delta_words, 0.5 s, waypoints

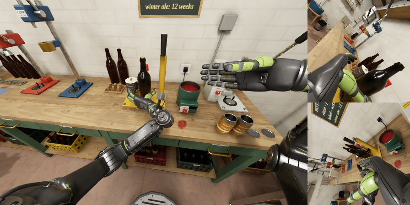R 154 106 247, -100 4 7, 8 41 91, 96, tips 15 -12 123, 21 106 124, 4 106 125, -13 107 122, -28 104 102. L -64 322 466, -3 0 100, 100 -1 3, 96, tips 15 21 118, 21 -115 119, 4 -115 120, -12 -115 116, -28 -113 96. Camera 513, 0 66 75, 100 0 0

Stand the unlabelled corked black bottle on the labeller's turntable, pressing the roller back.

R right 0 tipaway 0 L up 4 near 10 tipaway 0t500500500i500500500m500500500r500502501l500500500
